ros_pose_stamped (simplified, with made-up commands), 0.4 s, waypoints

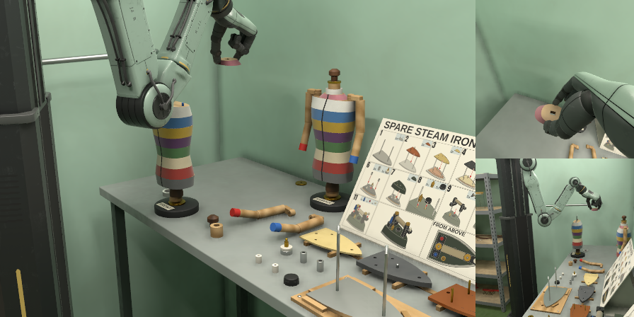R 370 384 418, -16 41 -90, 92 39 2, 26, tips 20 25 149, 20 85 150, 8 54 76, -14 51 67. Base. Camera 140 -1253 598, 14 95 -27, 99 -16 -2
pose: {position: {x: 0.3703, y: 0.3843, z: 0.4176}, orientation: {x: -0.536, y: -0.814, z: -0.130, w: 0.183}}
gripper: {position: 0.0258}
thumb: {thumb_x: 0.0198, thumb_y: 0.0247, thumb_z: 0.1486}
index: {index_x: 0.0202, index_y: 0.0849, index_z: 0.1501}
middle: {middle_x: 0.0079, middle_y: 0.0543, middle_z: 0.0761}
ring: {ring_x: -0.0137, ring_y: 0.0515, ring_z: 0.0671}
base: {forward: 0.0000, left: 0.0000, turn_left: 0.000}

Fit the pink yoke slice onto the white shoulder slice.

pose: {position: {x: 0.3705, y: 0.3845, z: 0.4175}, orientation: {x: -0.536, y: -0.814, z: -0.130, w: 0.183}}
gripper: {position: 0.0106}
thumb: {thumb_x: 0.0206, thumb_y: 0.0369, thumb_z: 0.1465}
index: {index_x: 0.0217, index_y: 0.0726, index_z: 0.1477}
middle: {middle_x: 0.0079, middle_y: 0.0539, middle_z: 0.0763}
base: {forward: -0.1034, left: 0.0017, turn_left: -0.028}
